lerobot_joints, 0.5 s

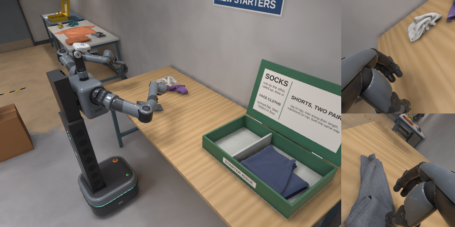R joints 40 67 -41 115 103 -54 -37, 521 -112 67, 3 18 -98, 18 97 18, 42, tips 17 17 124, 26 76 125, 6 76 124, -15 76 121. L joints 74 118 -77 139 73 -51 56, 494 343 184, 0 0 -100, -100 -8 0, 47, tips 16 -15 124, 26 -78 125, 6 -78 124, -15 -78 121. Torso joints 569. Base. Camera -363 -1563 1076, 48 67 -56, 79 -61 -6
{"right_j1.pos": 40.4, "right_j2.pos": 67.2, "right_j3.pos": -41.2, "right_j4.pos": 115.4, "right_j5.pos": 103.1, "right_j6.pos": -54.1, "right_j7.pos": -36.7, "right_grip.pos": 44, "right_thumb_x.pos": 17.2, "right_thumb_y.pos": 17.2, "right_thumb_z.pos": 123.5, "right_index_x.pos": 26.2, "right_index_y.pos": 75.6, "right_index_z.pos": 124.6, "right_middle_x.pos": 5.6, "right_middle_y.pos": 75.9, "right_middle_z.pos": 124.3, "right_ring_x.pos": -15.2, "right_ring_y.pos": 76.0, "right_ring_z.pos": 121.2, "left_j1.pos": 74.3, "left_j2.pos": 117.6, "left_j3.pos": -76.8, "left_j4.pos": 139.4, "left_j5.pos": 72.7, "left_j6.pos": -50.7, "left_j7.pos": 56.4, "left_grip.pos": 49, "left_thumb_x.pos": 16.4, "left_thumb_y.pos": -15.1, "left_thumb_z.pos": 123.7, "left_index_x.pos": 26.4, "left_index_y.pos": -78.2, "left_index_z.pos": 124.5, "left_middle_x.pos": 5.6, "left_middle_y.pos": -78.5, "left_middle_z.pos": 124.5, "left_ring_x.pos": -15.4, "left_ring_y.pos": -78.4, "left_ring_z.pos": 121.1, "t1.pos": 568.9, "forward.pos": 0.0, "left.pos": 0.0, "turn_left.pos": 0.0}

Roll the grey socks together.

{"right_j1.pos": 34.1, "right_j2.pos": 74.4, "right_j3.pos": -33.5, "right_j4.pos": 114.7, "right_j5.pos": 115.6, "right_j6.pos": -55.3, "right_j7.pos": -47.1, "right_grip.pos": 49, "right_thumb_x.pos": 17.2, "right_thumb_y.pos": 14.8, "right_thumb_z.pos": 123.5, "right_index_x.pos": 26.3, "right_index_y.pos": 78.7, "right_index_z.pos": 124.6, "right_middle_x.pos": 5.6, "right_middle_y.pos": 78.1, "right_middle_z.pos": 124.3, "right_ring_x.pos": -15.3, "right_ring_y.pos": 79.1, "right_ring_z.pos": 121.2, "left_j1.pos": 74.3, "left_j2.pos": 117.6, "left_j3.pos": -76.9, "left_j4.pos": 139.4, "left_j5.pos": 72.6, "left_j6.pos": -50.7, "left_j7.pos": 56.5, "left_grip.pos": 49, "left_thumb_x.pos": 16.5, "left_thumb_y.pos": -15.6, "left_thumb_z.pos": 123.7, "left_index_x.pos": 26.6, "left_index_y.pos": -78.3, "left_index_z.pos": 124.5, "left_middle_x.pos": 5.6, "left_middle_y.pos": -78.8, "left_middle_z.pos": 124.5, "left_ring_x.pos": -15.0, "left_ring_y.pos": -78.6, "left_ring_z.pos": 121.1, "t1.pos": 569.3, "forward.pos": 0.0, "left.pos": 0.0, "turn_left.pos": 0.0}
